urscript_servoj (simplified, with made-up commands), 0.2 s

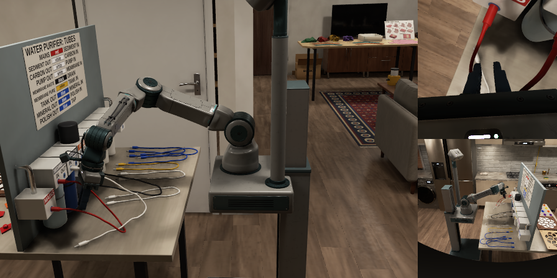R joints 3 65 75 91 -82 65 58, 559 392 133, 30 16 -94, 49 -87 1, 19. Torso joints 555. Base. Camera 22 1564 768, 10 -94 -33, -100 -9 -4
servoj([0.0496, 1.1274, 1.3161, 1.5901, -1.4292, 1.1354, 1.0145])
rq_move(210)
set_torso([0.555])
set_base([0.000, 0.000, 0.0000])

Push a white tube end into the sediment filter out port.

servoj([0.0326, 1.1588, 1.2831, 1.6291, -1.4733, 1.0855, 1.0175])
set_base([0.000, 0.000, 0.0006])
